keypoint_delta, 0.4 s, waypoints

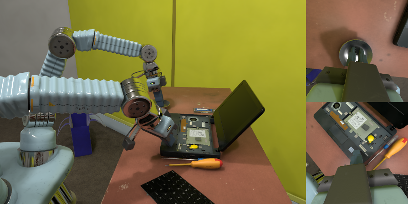R 45 375 629, 41 79 46, 74 0 -67, 0. L 28 396 976, 24 97 -4, -15 0 -99, 13. Camera 415, 0 37 93, 100 1 0

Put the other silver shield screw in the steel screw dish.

R496482498501501499501501499 L500485500500500500500500500
